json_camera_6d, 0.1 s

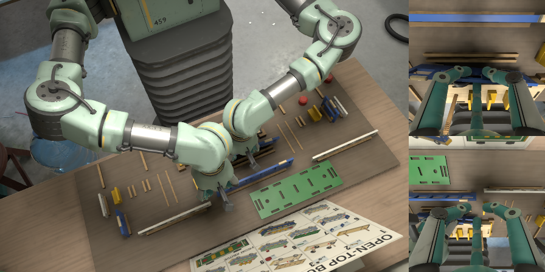R 27 125 791, 9 44 89, -99 -8 14, 26, tips 0 -21 146, 18 11 146, -18 11 147. L 99 44 919, 5 36 93, -60 75 -26, 25, tips 0 20 147, 18 -10 147, -18 -10 147. Base. Camera 914, -9 -44 -89
{"right": {"position": [0.027, 0.125, 0.791], "rotation": [-0.131, 0.893, -0.430, -0.987, -0.079, 0.138], "gripper": 0.026, "thumb": [0.000, -0.021, 0.146], "index": [0.018, 0.011, 0.146], "middle": [-0.018, 0.011, 0.147]}, "left": {"position": [0.099, 0.044, 0.919], "rotation": [0.797, 0.546, -0.258, -0.602, 0.754, -0.262], "gripper": 0.025, "thumb": [0.000, 0.020, 0.147], "index": [0.018, -0.010, 0.147], "middle": [-0.018, -0.010, 0.147]}, "base": [0.000, 0.000, 0.000]}

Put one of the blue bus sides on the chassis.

{"right": {"position": [0.027, 0.125, 0.791], "rotation": [-0.131, 0.893, -0.430, -0.987, -0.079, 0.138], "gripper": 0.026, "thumb": [0.000, -0.021, 0.146], "index": [0.019, 0.011, 0.146], "middle": [-0.018, 0.011, 0.146]}, "left": {"position": [0.098, 0.041, 0.918], "rotation": [0.797, 0.546, -0.258, -0.602, 0.754, -0.262], "gripper": 0.025, "thumb": [0.000, 0.021, 0.147], "index": [0.018, -0.011, 0.147], "middle": [-0.018, -0.010, 0.147]}, "base": [0.000, 0.000, 0.000]}
